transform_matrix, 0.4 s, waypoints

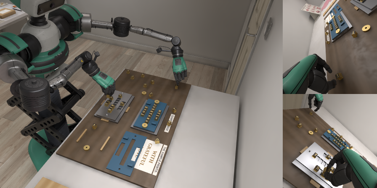R 400 -4 88, -1 1 -100, 100 8 -1, 3, tips 15 34 124, 16 60 125, 7 45 63, -10 43 56, -22 41 51. L 700 280 64, 21 7 -98, -29 96 0, 11, tips 15 -29 124, 15 -65 126, 7 -43 74, -10 -40 66, -22 -39 60. Base. Camera 859 -797 832, -26 73 -63, 93 36 3
right matrix: -0.082 0.997 -0.006 0.400 0.997 0.082 0.006 -0.004 0.007 -0.005 -1.000 0.088; gripper: 0.003; thumb: 0.015 0.034 0.124; index: 0.016 0.060 0.125; middle: 0.007 0.045 0.063; ring: -0.010 0.043 0.056; little: -0.022 0.041 0.051
left matrix: -0.934 -0.294 0.205 0.700 -0.286 0.956 0.066 0.280 -0.216 0.002 -0.976 0.064; gripper: 0.011; thumb: 0.015 -0.029 0.124; index: 0.015 -0.065 0.126; middle: 0.007 -0.043 0.074; ring: -0.010 -0.040 0.066; little: -0.022 -0.039 0.060
base: 0.000 0.000 0.000

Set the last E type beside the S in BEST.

right matrix: 0.037 0.999 0.000 0.402 0.999 -0.037 0.002 0.001 0.002 0.000 -1.000 0.076; gripper: 0.000; thumb: 0.016 0.045 0.121; index: 0.017 0.050 0.122; middle: 0.007 0.044 0.063; little: -0.021 0.041 0.052
left matrix: -0.935 -0.292 0.203 0.700 -0.284 0.957 0.064 0.279 -0.213 0.002 -0.977 0.065; gripper: 0.010; thumb: 0.016 -0.029 0.124; middle: 0.006 -0.043 0.074; ring: -0.010 -0.040 0.065; little: -0.021 -0.039 0.059
base: 0.000 0.001 0.000
